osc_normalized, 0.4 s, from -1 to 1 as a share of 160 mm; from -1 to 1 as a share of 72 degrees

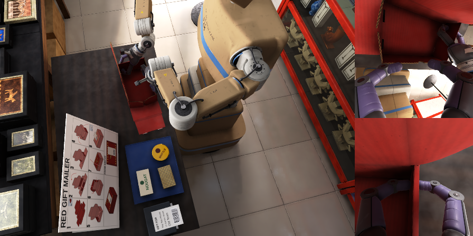R 507 -105 27, 67 7 -74, 10 -100 -1, 8, tips 0 -12 127, 0 12 128. L 388 52 130, 17 -39 -90, 31 -85 43, 44, tips 0 33 136, 0 -28 130. Base. Camera 441 700 1191, -13 -38 -92, -97 23 4

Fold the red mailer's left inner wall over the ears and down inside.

[0.000, -0.002, 0.000, 0.000, 0.000, 0.000, 1.00, 0.000, 0.000, 0.000, 0.000, 0.000, 0.000, 0.056, -0.228, -0.091, 0.053, -0.049, -0.149, 0.27, 0.000, -0.013, -0.011, 0.000, 0.000, 0.000, 0.000, 0.000, 0.000]
